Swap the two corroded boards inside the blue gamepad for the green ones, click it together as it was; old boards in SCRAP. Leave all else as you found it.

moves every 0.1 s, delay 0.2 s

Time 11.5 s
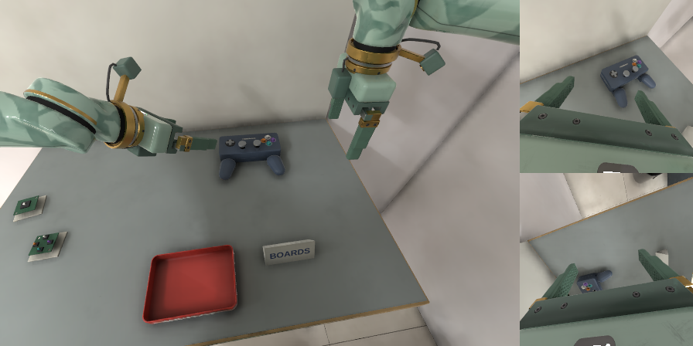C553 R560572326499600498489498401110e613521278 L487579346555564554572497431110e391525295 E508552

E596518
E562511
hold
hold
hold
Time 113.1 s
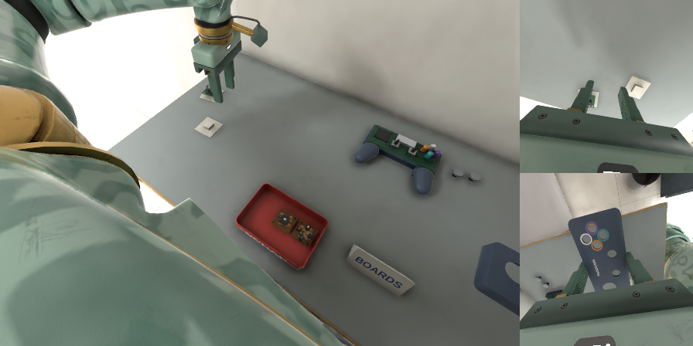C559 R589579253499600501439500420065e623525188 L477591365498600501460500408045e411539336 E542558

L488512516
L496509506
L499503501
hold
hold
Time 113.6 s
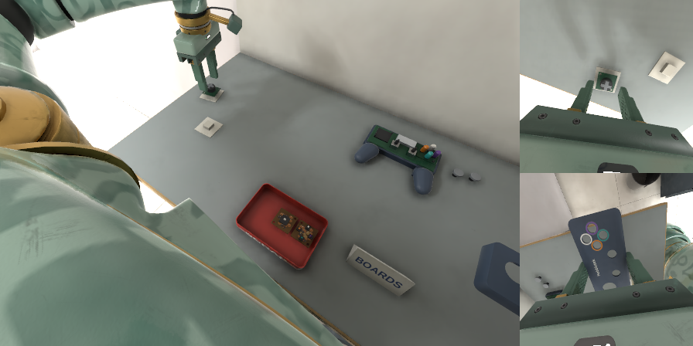C559 R589578253499600501439500420065e623525188 L469595375499600500463500407045e410539335 E542558

hold
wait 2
L501507499
L501514499
L501515500
L500512500
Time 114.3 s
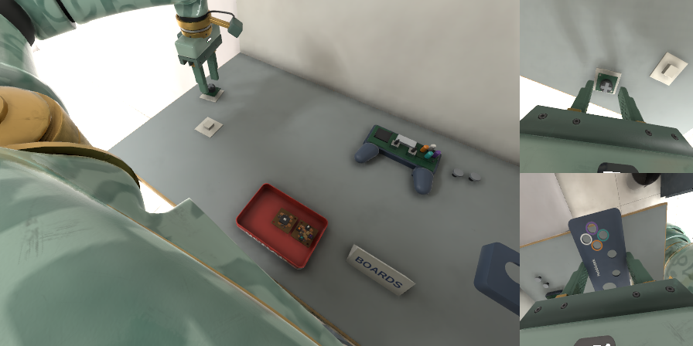C559 R589578253499600501439500420065e623525188 L469598375499600500463500407045e410540335 E542558

hold
hold
L499500500
L500500500500500499487
hold
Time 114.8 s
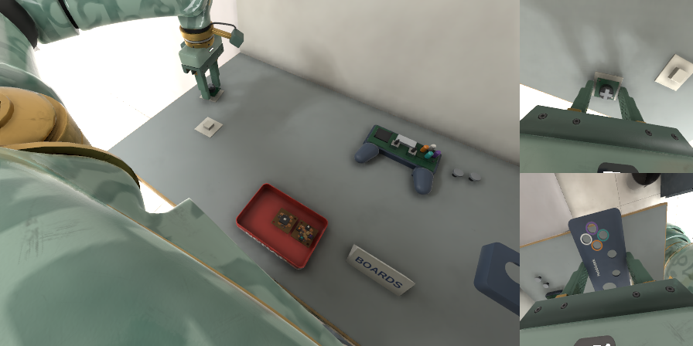C559 R589578253499600501439500420065e623525188 L469601375499600500463500407045e410540335 E542558

L500499499500500500500
hold
L500499499500500500495
hold
hold
L500487500
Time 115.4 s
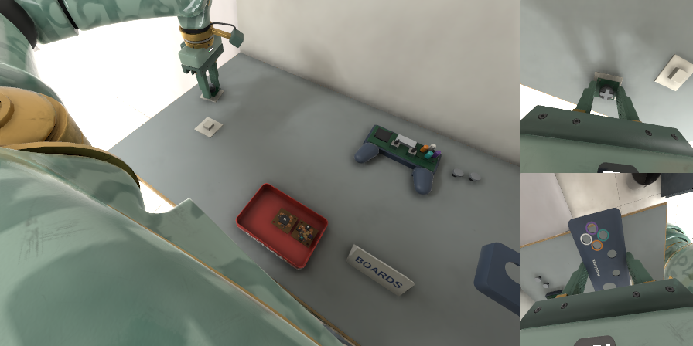C559 R589578253499600501439500420065e623525188 L469601375500600500463500407036e410540335 E542558

L502476499
L514475494500501500500
L529483488500502500500
L541491484500503501500
L547496481500504500500
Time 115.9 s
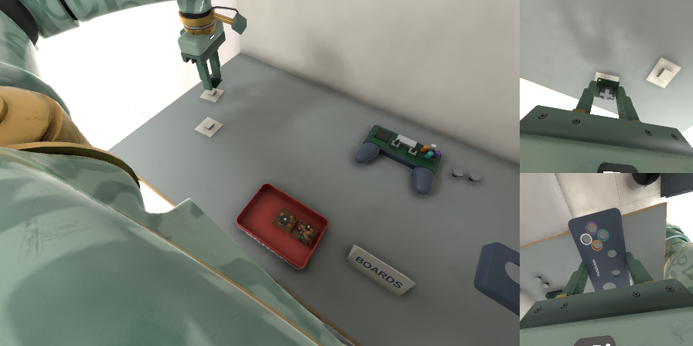C559 R589578253499600501439500420065e624525188 L475593373500600501462501408036e413539337 E542558

L550499480500504500500e533498518
L550499480500503500500
L550499480500503500500
L550499479500503499500
L550499480500503499500
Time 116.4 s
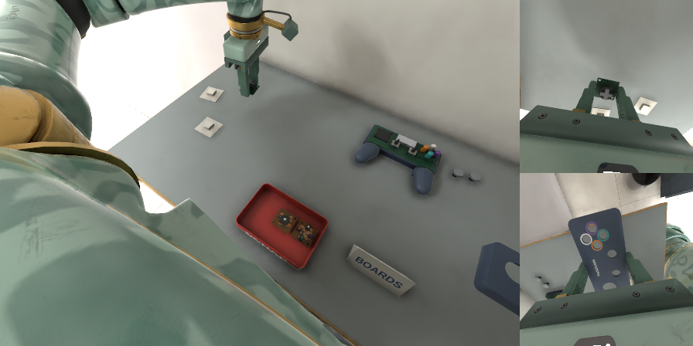C559 R589578253499600501439500420065e623525188 L501592363499600501456500410036e431539347 E542558

L550499480500504500500
L550499480500504500500
L550499480500503499500
L550499480500503499500
L550499480500503499500
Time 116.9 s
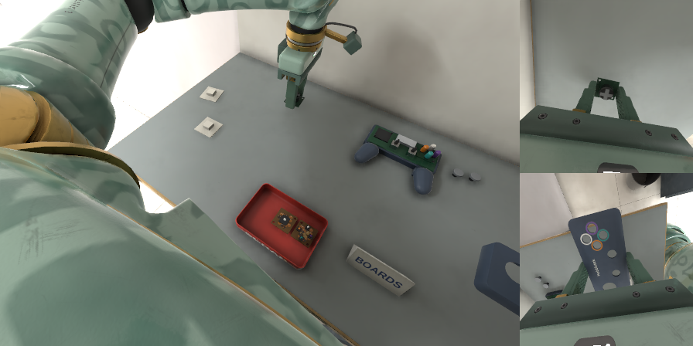C559 R589578253499600501439500420065e623525188 L527592353499600501451500413036e456538351 E542558

L550499480500503499500
L549499480500504499500
L549499480501504499500
L549499481501503499500
L547499482500503499500
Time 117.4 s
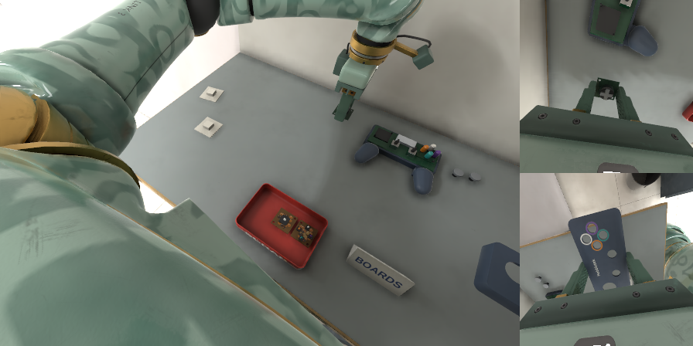C559 R589578253499600501439500420065e623525188 L554591343500600501445500416036e482538347 E542558

L542501484500503499500
L529507488
L517512493
L506509498
L501503500
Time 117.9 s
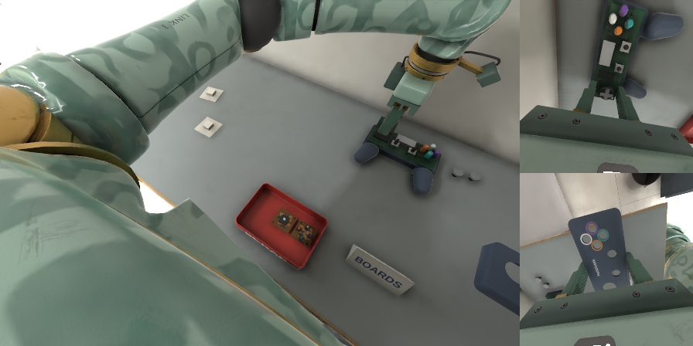C559 R589578253499600501439500420065e623525188 L572594336500600501442501418036e500540338 E542558

hold
hold
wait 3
L500501500500501500500
L499503500
L499504500501500501500
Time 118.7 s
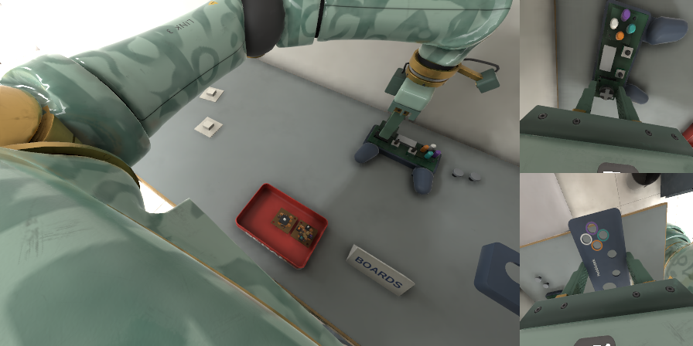C559 R589578253499600501439500420065e623525188 L573595336500600501442501418036e500541338 E542558

L499505501
L499505501
L499505500
L499504500
L500505500
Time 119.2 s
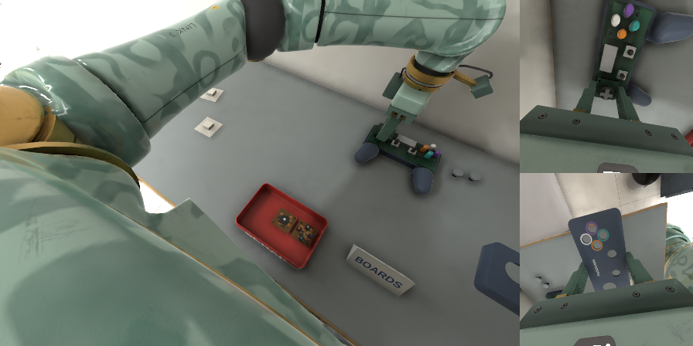C559 R589578253499600501439500420065e623525188 L572598336499600502442501418036e501542337 E542558

L500504500
hold
L499499500
hold
hold
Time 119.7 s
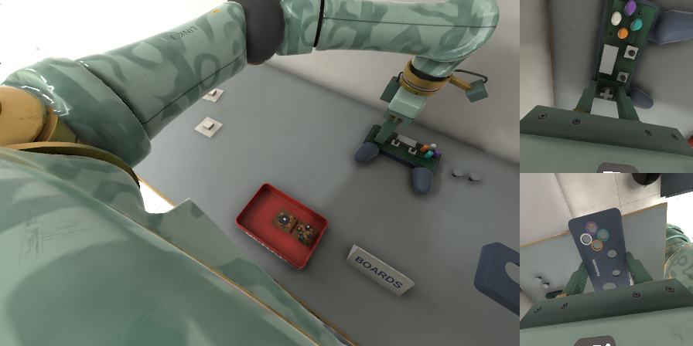C559 R589578253499600501439500420065e623525188 L572599337499600502442501419036e501543337 E542558

hold
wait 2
L499496499
L499492499
L500490500
L500491500
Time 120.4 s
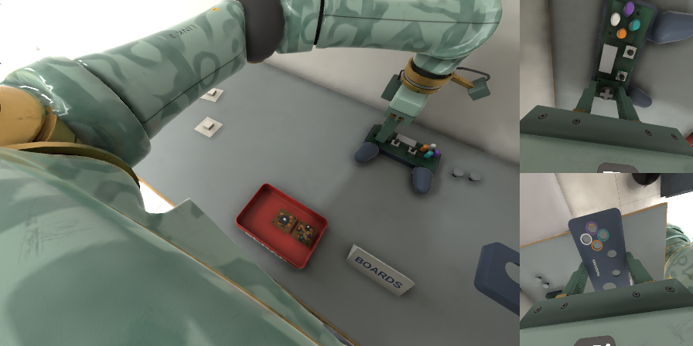C559 R589578253499600501439500420065e623525188 L572598336499600502442501419036e500542338 E542558

hold
hold
hold
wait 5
L499502500
L499504500
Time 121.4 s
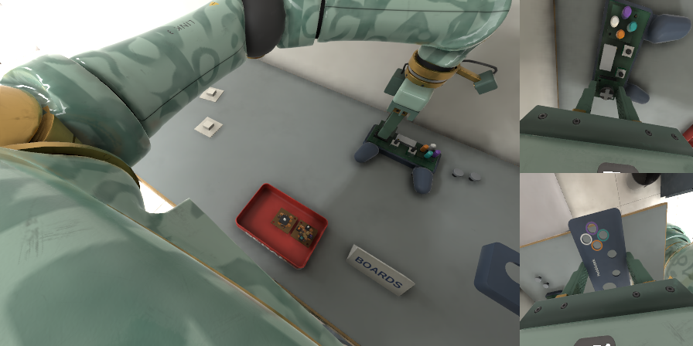C559 R589578253499600501439500420065e623525188 L572596337499600502442501418036e501541338 E542558

L500505500
L500504500
L500504500
L499504500
L499505500
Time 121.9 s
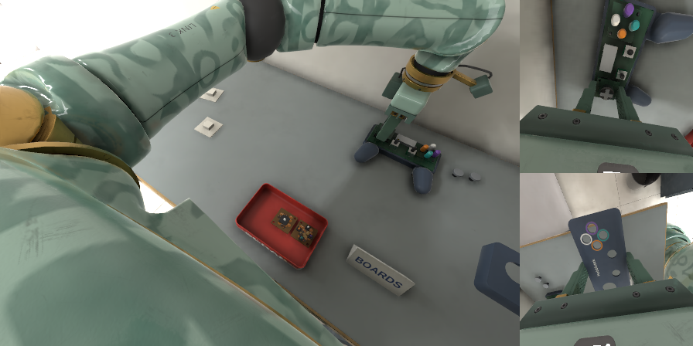C559 R589578253499600501439500420065e623525188 L572598337499600502442501419036e501542337 E542558

L500504499
hold
hold
L499499500
hold
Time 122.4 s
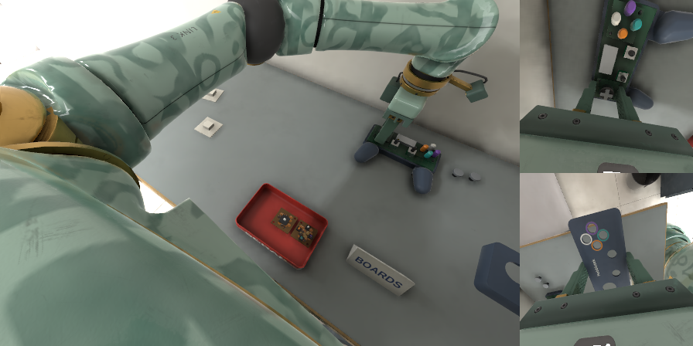C559 R589578253499600501439500420065e623525188 L572600337499600502442501419036e501543337 E542558

hold
R497501512 L500499500500501500510
R495503525 L500498500500501500507
R493505538 L499488500500500500500
R492506545500499500500 L498477500
R490507548 L491471503
R490507548501499499500 L482473507
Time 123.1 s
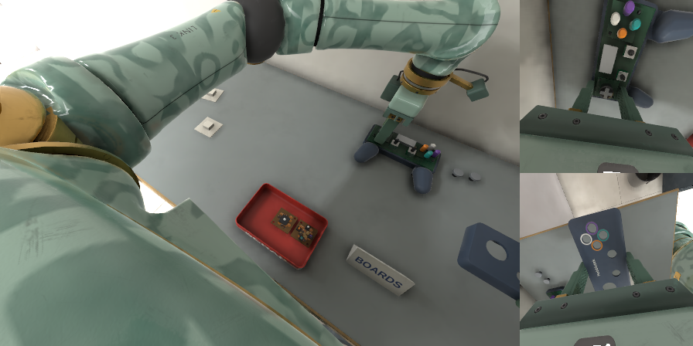C559 R587580264499600500440499420065e622525203 L572597337499600502442501419043e500540338 E542558

R490507549 L470480513
R490506549 L460486518
R490506550501499500500 L454489521
R491507550 L453490520
R491507549 L454490520
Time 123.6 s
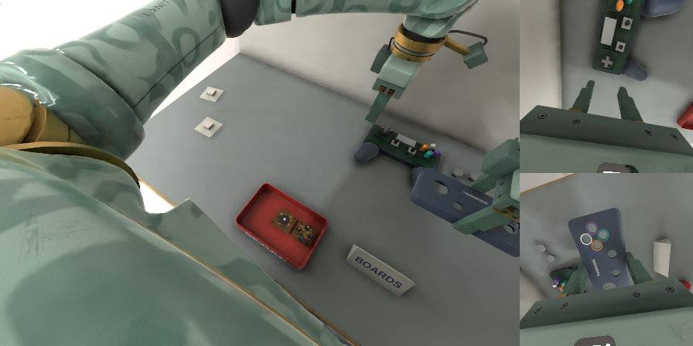C559 R582584290500600500441499420065e614526228 L558586343500600502442502419043e484535346 E542558

R491506547501499499500 L456490519
R492505539 L463492516
R494503529 L472494511500500501500
R498501515 L485497506
hold
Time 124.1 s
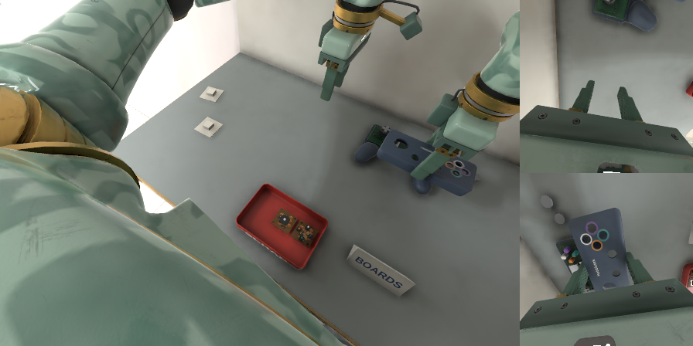C559 R578587313500600500442500419065e602528246 L537581352500600502442501419043e465533350 E542558

L499500500
hold
hold
hold
hold
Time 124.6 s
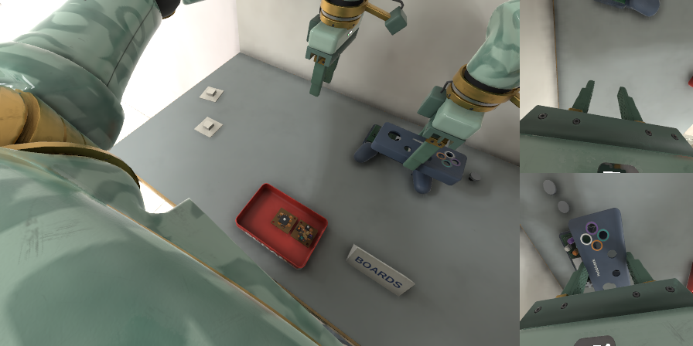C559 R578588315500600500442500419065e601529247 L535581353499600502442501419043e464533350 E542558

hold
hold
R504500512
R508501523
R509502529
R508504528
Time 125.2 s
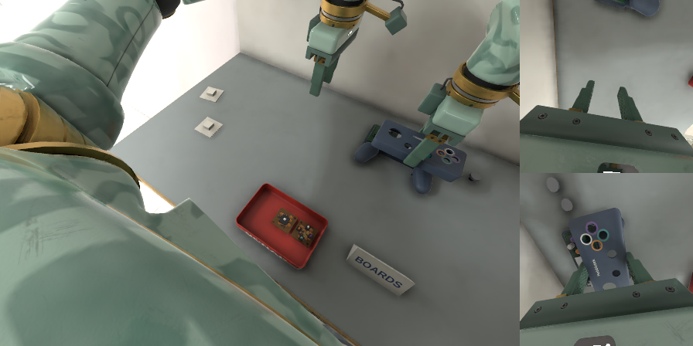C559 R579588320500600500442500419065e597529250 L535581353499600502442501419043e464533350 E542558

R506509519
R503514509
R501515503
R500514500
R499511499
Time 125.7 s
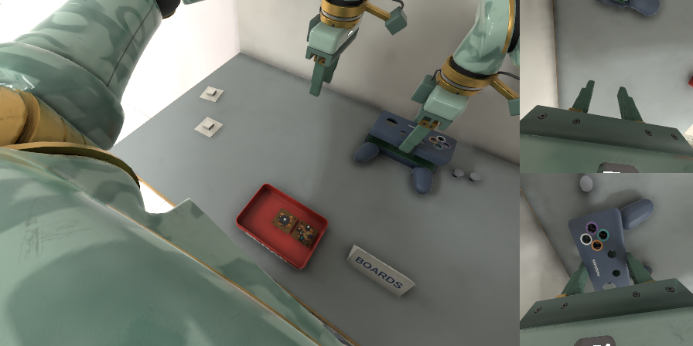C559 R582593329500600500442500419065e589533256 L535581353499600502442501419043e464533350 E542558

R500508499
R500507499
R500507499
hold
hold
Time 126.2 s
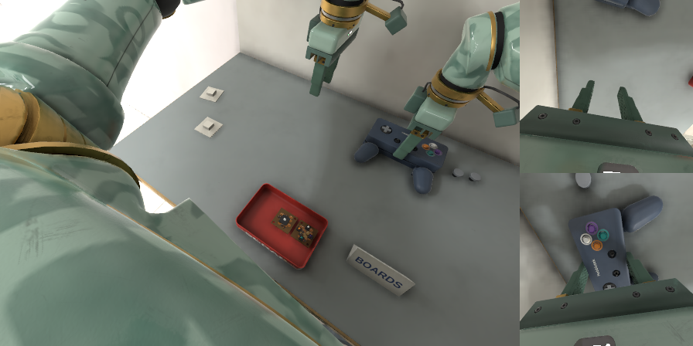C559 R582597329500600501442500419065e590536256 L535581353499600502442501419043e464533350 E542558

hold
R500507500
R500509500
R500512500
R500514500
R500511500
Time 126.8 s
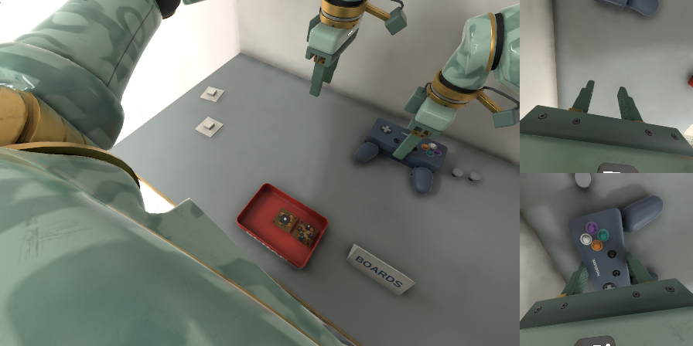C559 R583598329500600501442500419065e590536257 L535581353499600502442501419043e464533351 E542558

R500505500
R500501500
R500497500
hold
hold
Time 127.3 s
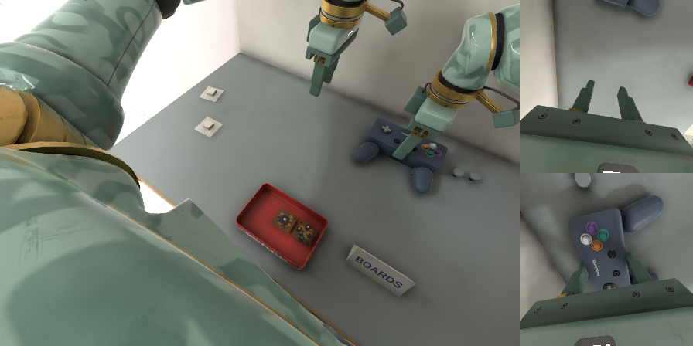C559 R582598328500600500442500419065e590536256 L535581353499600502442501419043e464533350 E542558

R499498499
hold
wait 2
R499501499500499500511
hold
hold
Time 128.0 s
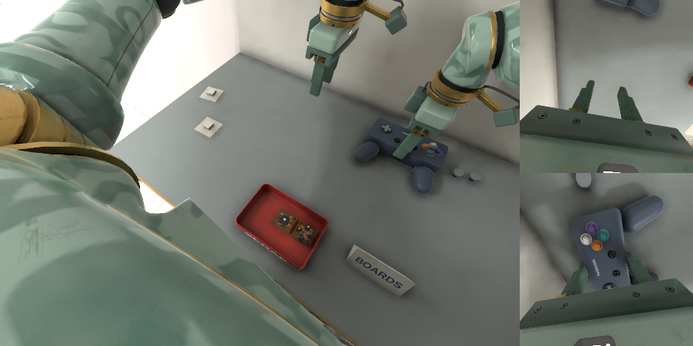C559 R582597329500600500442500419065e590536256 L535581353499600502442501419043e464533350 E542558

hold
R500498500
R500488500
R501478499
R508474494500501500500
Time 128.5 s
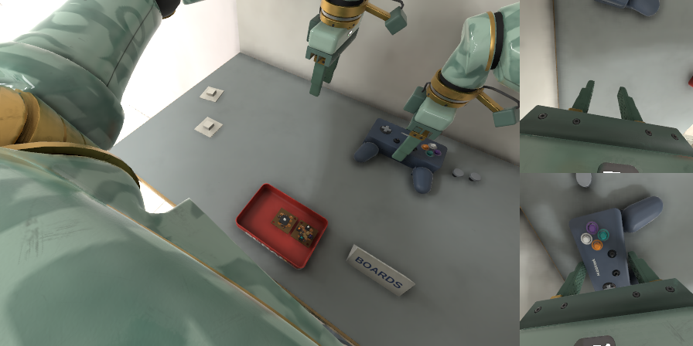C559 R582596329500600500443500418076e589535256 L535581353499600502442501419043e464533350 E542558

R516478488
R528488480500501500500
R536498475500501500500
R540503472500502500500
R538504473500502500460
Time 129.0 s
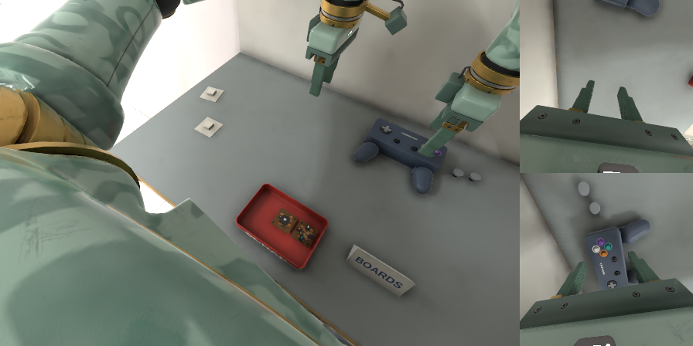C559 R593588321500600501441501419076e599529249 L535581353499600502442501419043e464533350 E542558

R529508479500501501460
R519513486500501501460
R509518493499500500488
R502518497e502514499
R499512499
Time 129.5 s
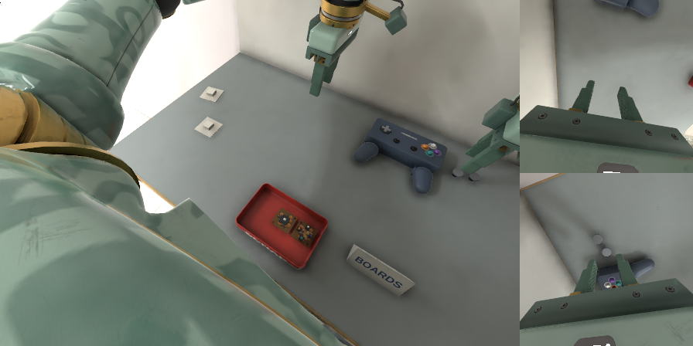C559 R606593312499600501440500420028e607532240 L535581353499600502442501419043e463533350 E542558

hold
hold
hold
hold
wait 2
R500503500
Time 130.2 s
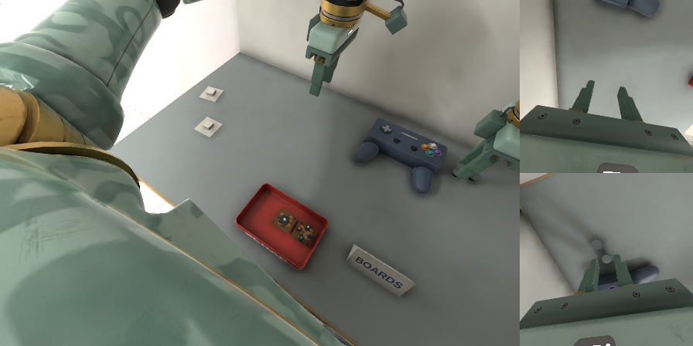C559 R606596312500600500440500420028e608534240 L535581353499600502442501419043e463533350 E542558

R499508499
R499510499
R500508499
R500504499
hold
hold
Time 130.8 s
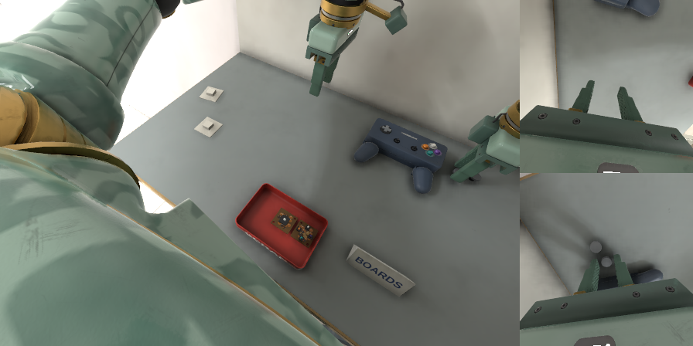C559 R606600312500600500440500420028e608536240 L535581353499600502442501419043e463533350 E542558

R499500500501501500472
hold
R500499500500500500500
hold
hold
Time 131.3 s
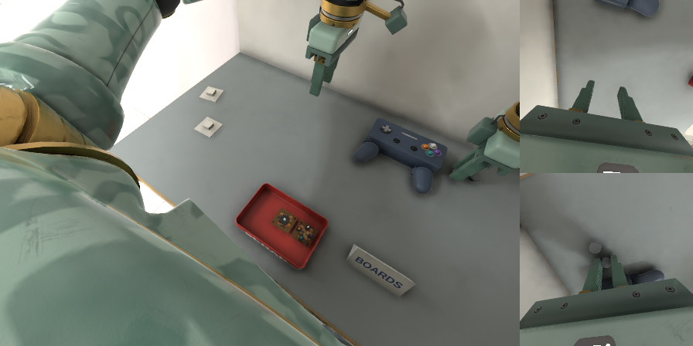C559 R606600312500600501439501421017e608537240 L535581353499600502442501419043e464533350 E542558

hold
R499488499
R499476500
R497468501
R492468504
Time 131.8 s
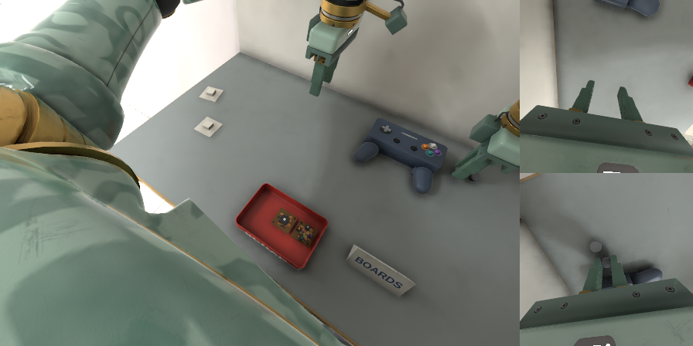C559 R606596312500600501439500420017e608534239 L535581353499600502442501419043e463533350 E542558

R479477511500499500500
R466487519
R458494524500499500500
R456496525500499500500
R458497523
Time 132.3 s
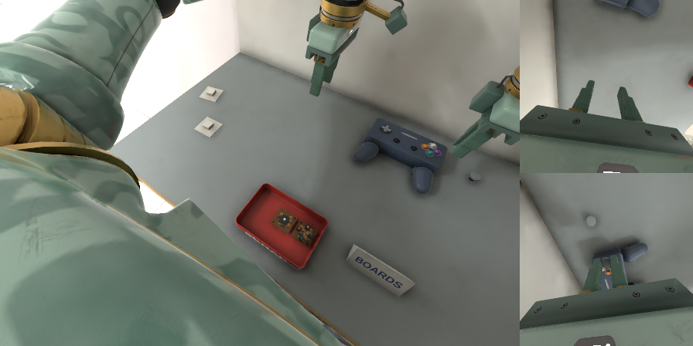C559 R593586319500600500440500420017e601528247 L535581353499600502442501419043e464533350 E542558

R462498520500499499500
R473504514
R485510508501499500500
R494508504
R498503501
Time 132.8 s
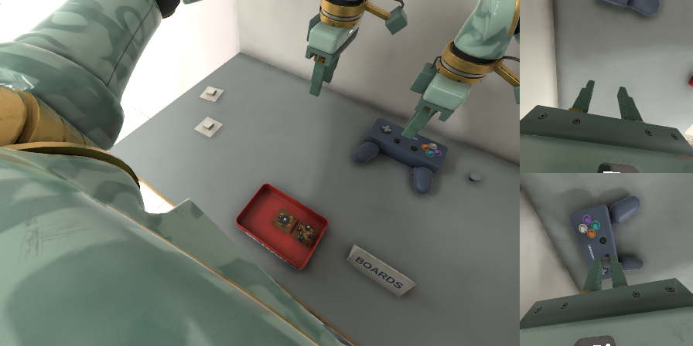C559 R577587328500600500442500419017e589529256 L535581353499600502442501419043e464533350 E542558

hold
hold
hold
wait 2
R500503499
R499506500499500501500
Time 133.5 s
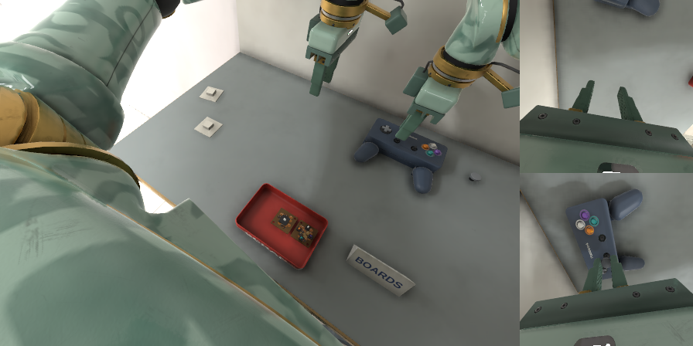C559 R577588329500600501442501419017e588530257 L535581353499600502442501419043e464533350 E542558

R499507500
R499506500
R500506499
R500506499
hold
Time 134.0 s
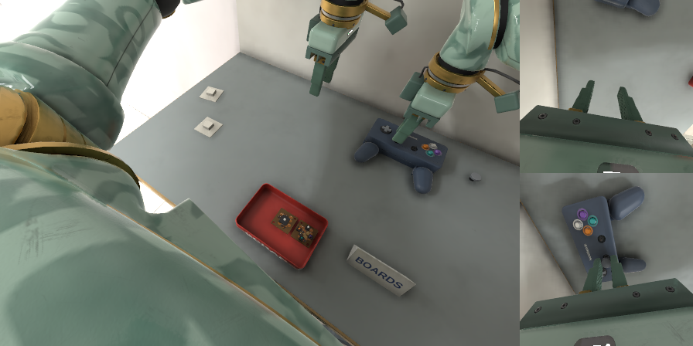C559 R576591329499600500442500419017e588532257 L535581353499600502442501419043e464533350 E542558

hold
R501502500
R501498500
R501500500
R500502500
R499504499
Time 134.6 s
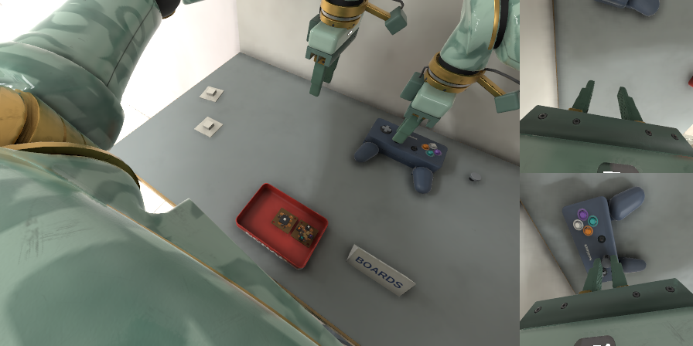C559 R577590329499600500442499419017e588532257 L535581353499600502442501419043e464533350 E542558

R499506499
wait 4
R499505499
R499504499
R499503500
hold
R500503500
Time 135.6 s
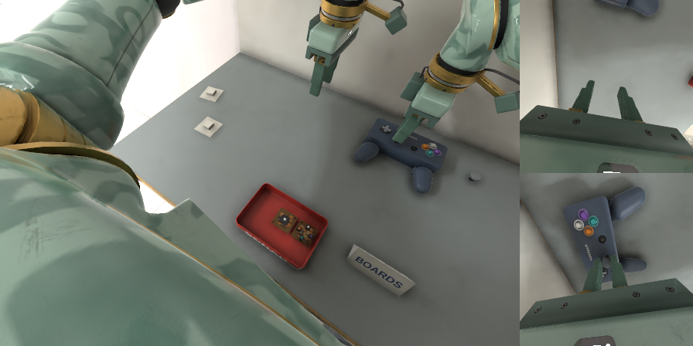C559 R577591329499600500442500419017e588532257 L535581353499600502442501419043e464533350 E542558

hold
R501502500
R501502499
R501503498
R500503498
hold
R499503498
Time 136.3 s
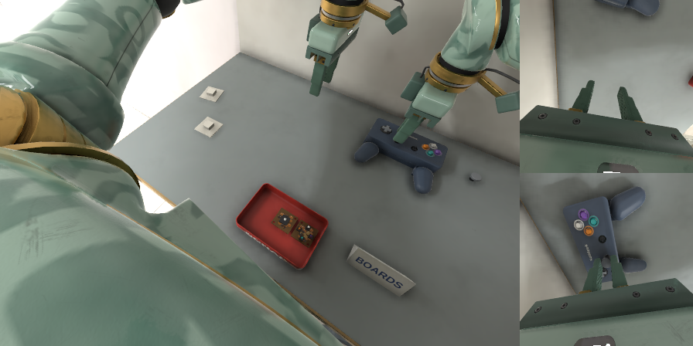C559 R577591329499600500442500419017e588532257 L535581353499600502442501419043e464533350 E542558

hold
R498503498
R499502500
R500500501
R500501500
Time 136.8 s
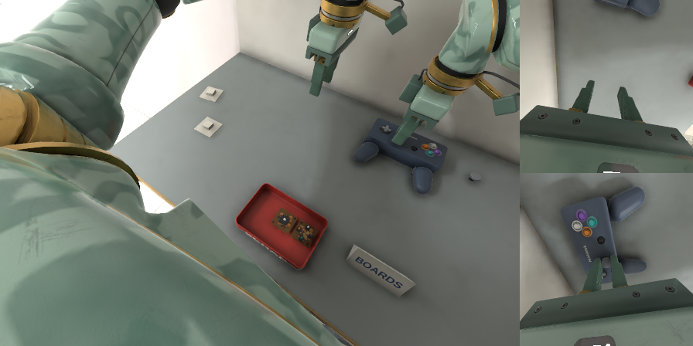C559 R576592328499600500442499419017e588532257 L535581353499600502442501419043e463533350 E542558

R500503500
R500504500
R500506500
R500507500 L500500500
R500508499
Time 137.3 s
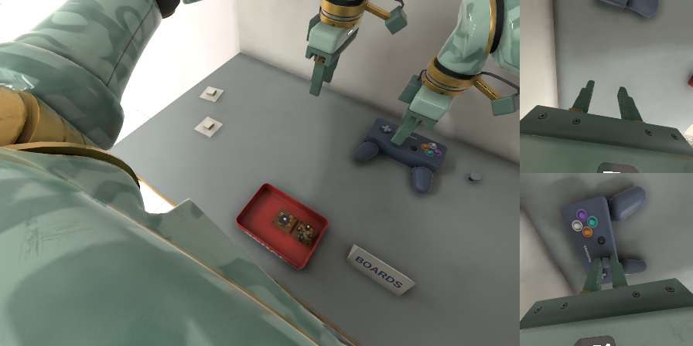C559 R577592329499600500442500419017e588533258 L535581353499600502442501419043e464533351 E542558

hold
R500509499
R500510499499500501500
R500511499
R500512500
R499512500
